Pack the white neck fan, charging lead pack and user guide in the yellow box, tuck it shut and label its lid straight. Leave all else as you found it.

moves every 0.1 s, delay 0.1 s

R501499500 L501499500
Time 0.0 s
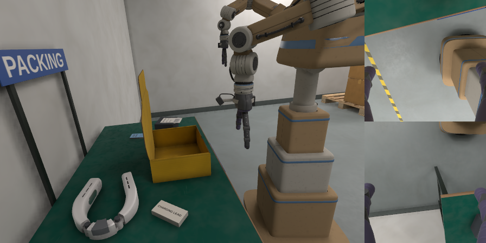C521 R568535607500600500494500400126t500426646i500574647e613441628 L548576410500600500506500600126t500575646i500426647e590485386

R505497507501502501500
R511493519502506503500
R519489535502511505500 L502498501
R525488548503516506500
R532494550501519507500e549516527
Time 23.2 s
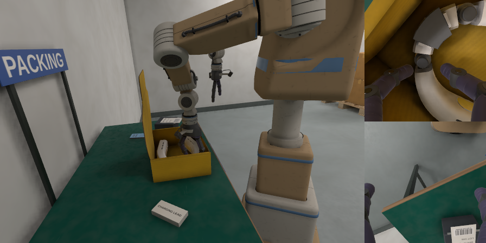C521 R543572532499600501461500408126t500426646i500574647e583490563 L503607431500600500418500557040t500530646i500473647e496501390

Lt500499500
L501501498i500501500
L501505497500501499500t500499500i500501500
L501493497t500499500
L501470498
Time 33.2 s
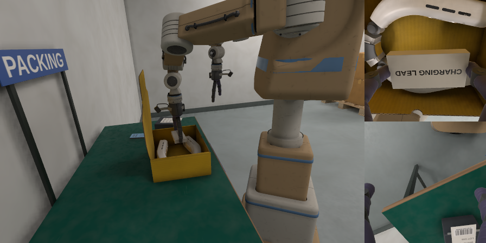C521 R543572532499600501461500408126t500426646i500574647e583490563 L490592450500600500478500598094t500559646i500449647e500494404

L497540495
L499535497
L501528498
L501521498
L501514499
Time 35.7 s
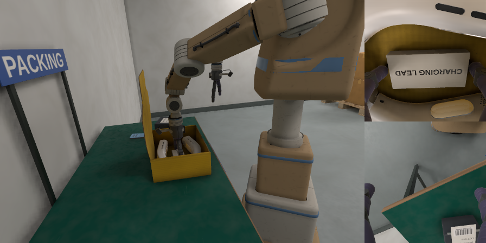C521 R543572532499600501461500408126t500426646i500574647e583490563 L488614448499600500478500598110t500566646i500439647e507510408

L502497498i500499500
L502486498
L501473498t500499500
L500457498
L501449498
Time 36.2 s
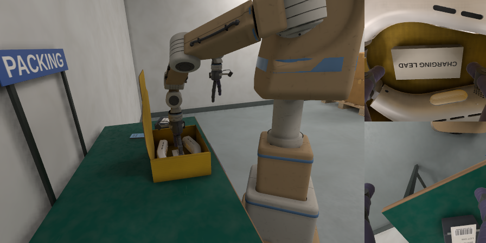C521 R543572532499600501461500408126t500426646i500574647e583490563 L489607448499600500478500598107t500562646i500438647e504506406

L501452498
L501462498
L501477498
hold
hold
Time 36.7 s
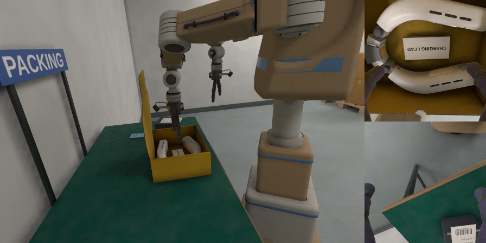C521 R543572532499600501461500408126t500426646i500574647e583490563 L489588448499600500478499598107t500562646i500438647e499492401

hold
L498508499499502505500t500488500i500512500e505501508
L496518500498505512500e508508513
L494524501498507516500i500511500e511514516
L493527500498507518500t500495500e512520514
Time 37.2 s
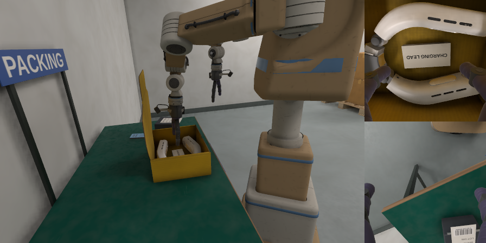C521 R543572532499600501461500408126t500426646i500574647e583490563 L486595448486599498484500599085t500551646i500449647e501495406

L492528500498506518500t500506500i500503500e514524513
L493526499499505515500t500501501i500509500e512528508
L494522498500504509500t500499500i500501500e509526503
L494518495500502504500t500497500i500503500e505521497
L492511493t500497500i500497500
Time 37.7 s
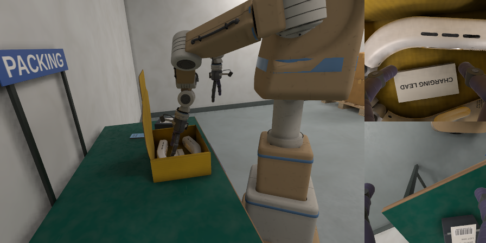C521 R543572532499600501461500408126t500426646i500574647e583490563 L482608448466594497492500600079t500550646i500454647e506507409

L491504493t500498500
L491501493
L492500493
L494499494i500498500
L499497497
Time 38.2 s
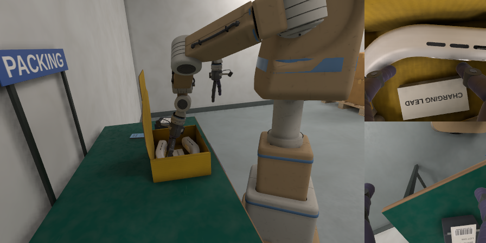C521 R543572532499600501461500408126t500426646i500574647e583490563 L477610446466594497492500600078t500549646i500454647e505508407

L505488500i500497500
L511476502
L515462502i500499500
L517453500i500501500
L514456499i500501500e494469499
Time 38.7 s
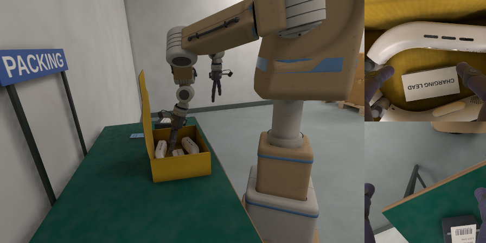C521 R543572532499600501461500408126t500426646i500574647e583490563 L482596447465594498492499600081t500548646i500451647e502499405

L511465499
L507481499
L503493499
hold
hold
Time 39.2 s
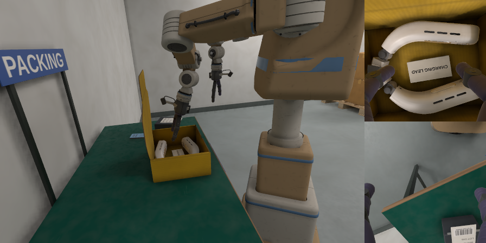C521 R543572532499600501461500408126t500426646i500574647e583490563 L485587447466594497492500600080t500548646i500452647e501492405

L501493486
L502486472e488484480
Re498501499 L503480458e485474470
Re499501500 L503475447e484471462
L503472440e487464456
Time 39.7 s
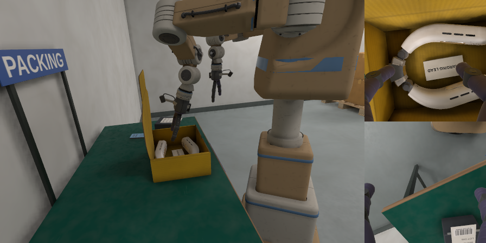C521 R543572532499600501461500408126t500426646i500574647e583490563 L486579431465594498492499600080t500548646i500452647e495483393

L503472439e491468453
L503471441e494472448
L503474445e498478447
L502479455e501483454
L502485467
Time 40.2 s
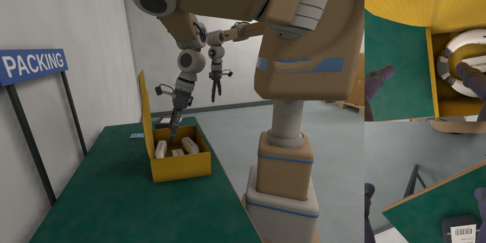C521 R543572532499600501461500408126t500426646i500574647e583490563 L488567405465594498492499600080t500548646i500452647e493471371

L502491482
hold
hold
hold
hold
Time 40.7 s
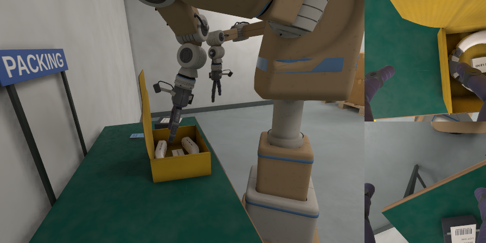C521 R543572532499600501461500408126t500426646i500574647e583490563 L488564399466594497492500600080t500548646i500452647e494468362

L501499499
hold
L500499500
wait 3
B500499502
B500497508
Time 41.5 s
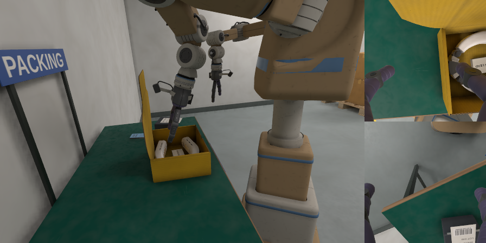C521 R543572532499600501461500408126t500426646i500574647e583490563 L488564399466594497492500600080t500548646i500452647e494468362

B500493517
B501489527
B501485537
B501482545
B501479553
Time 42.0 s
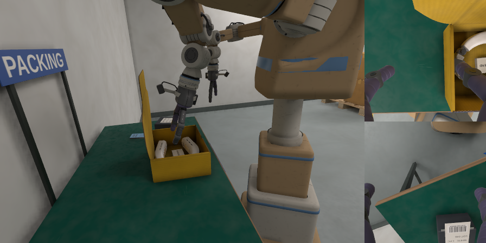C521 R536572532499600501470500405126t500426646i500574647e571490567 L493564394466594494483500599080t500548646i500452647e504468358

B502475561
B502473567
B502471571
B502469576
B503468580
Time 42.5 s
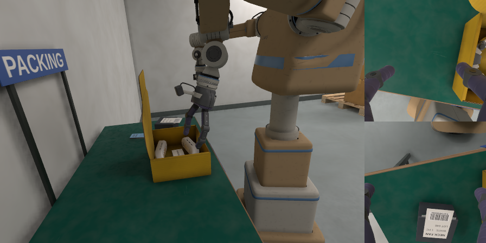C521 R517572528499600500494500400126t500426646i500574647e541490570 L508564384468594486460500592080t500548646i500452647e529468351

B503467582
B503466584
B503466584
B503467582
B503468580
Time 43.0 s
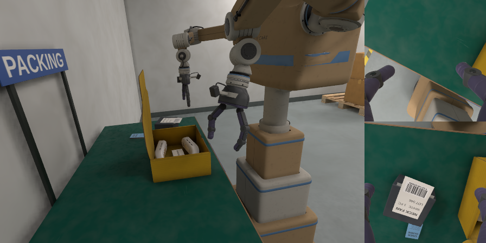C521 R496572517499600500524500403126t500426646i500574647e506490565 L531564377474594477434500576080t500548646i500452647e560468352

B503468579
B503470573
B502473568
B502476561
B501478555
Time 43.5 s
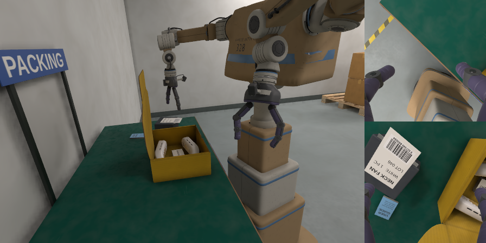C521 R480572503499600499549500413126t500426646i500574647e478490552 L551564377481594471417500555080t500548646i500452647e586468360

B501481546
B501484538
B501489528
B500492520
B500496509
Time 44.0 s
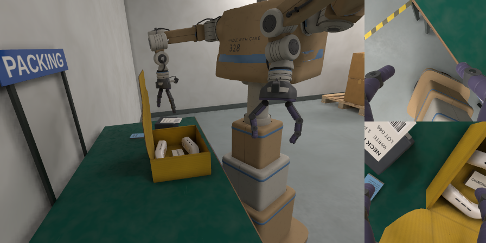C521 R474572494499600499561500421126t500426646i500574647e466490543 L562564379485594469410500543080t500548646i500452647e597468367

hold
hold
R495499509500493500500t500502500i500498500e500496507
R488499518500485500500t500512500i500488500e500489516
R483502524500477500500e501486521
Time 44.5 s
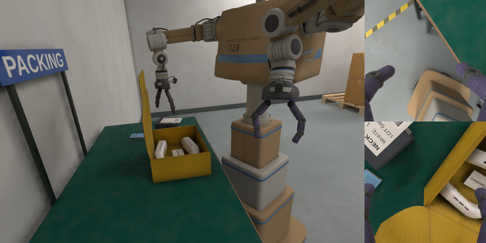C521 R472572495499600499567500426126t500427646i500572647e466488546 L563564379486594469409500542080t500548646i500452647e597468367

R480505526500471500500t500511500i500489500e502488522
R480507523500468500500t500507499i500490499e503495517
R481509520500467500500t500506500i500489500e502501514
R482512517500465500500t500505500i500489500e502503509
R482512515500465501500t500506500i500488500
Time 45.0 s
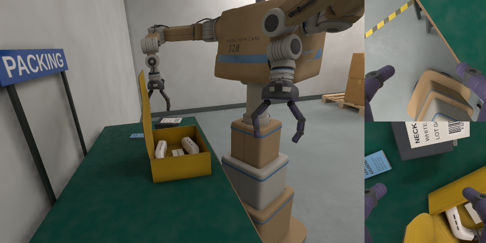C521 R462576505500600499594500465097t500442646i500555647e467485555 L563564380486594469409500542080t500548646i500452647e597468367

R483512512500466501500t500507500i500489500
R484512511500467501500t500508500i500495500
R484513509500466501500t500508500i500496500
R484514509500465501500t500508500
R484514507500465501500t500499500i500494500
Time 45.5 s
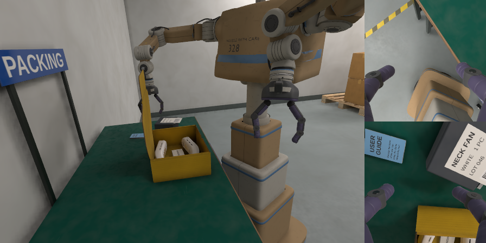C521 R451584512501600499595500532073t500454646i500543647e467488556 L563564380486594469409500542080t500548646i500452647e597468367

R484514506500466501500t500507500i500480497
R482514505500466501500t500502500i500499500
R482515504500466501500t500504500i500504500e498503484
R481515504500466501500i500510501
R479515503499466501500
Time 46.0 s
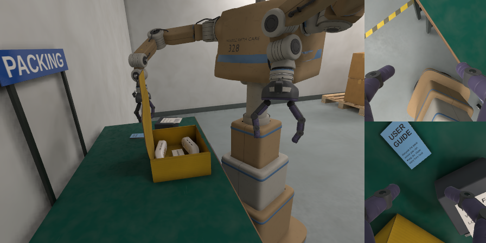C521 R441593515501600500558499581063t500458646i500538646e466490550 L562564380486594469409500542080t500548646i500452647e597468367

R478517503500467501500e499517479
R477517502500469502500e501521479
R479515501500475501500e502521475
R482511500500481501500e503519476
R490505500500490501500
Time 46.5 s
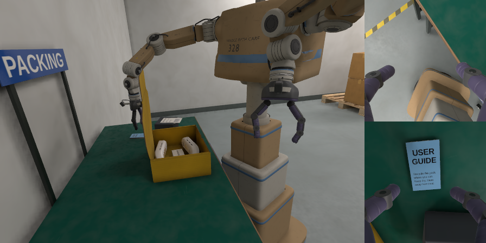C521 R430601516501600500512500599065t500459646i500541647e467498541 L562564380486594469409500542080t500548646i500452647e597468367

hold
hold
hold
hold
hold
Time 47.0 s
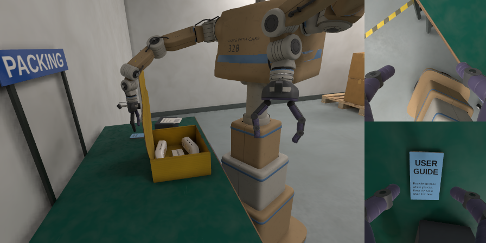C521 R427603516500600500503500600065t500459646i500541647e467500538 L563564380486594469409500542080t500548646i500452647e597468367

R502498499
hold
hold
hold
R503507500
R503517500
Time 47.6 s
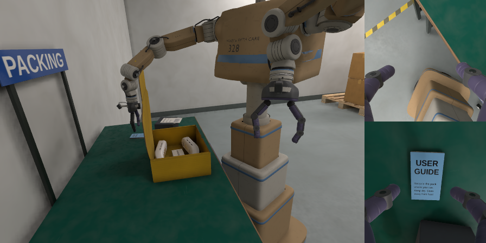C521 R427603515500600500504500600065t500459646i500541647e467500538 L563564380486594469409500542080t500548646i500452647e597468367

R502521501
R502519501
R502516501
R502514501
R502507500
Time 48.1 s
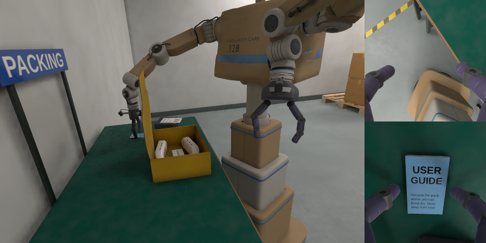C521 R428615515501600500504500600065t500459646i500541647e471511531 L563564379486594469409500542080t500548646i500452647e597468367

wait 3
R502499501
hold
hold
Rt500505500i500495501
hold
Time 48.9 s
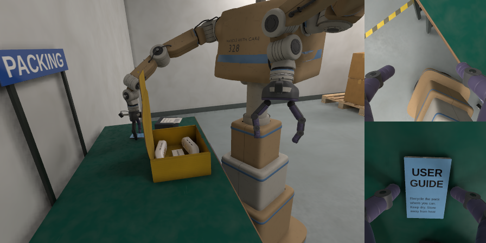C521 R427616515500600500504500600065t500459646i500541646e471512531 L563564379486594469409500542080t500548646i500452647e597468367

Rt500505500i500495500
R502500500t500505500i500495500
Rt500505500i500495500
Rt500505500i500495500
Rt500506500
Ri500495500
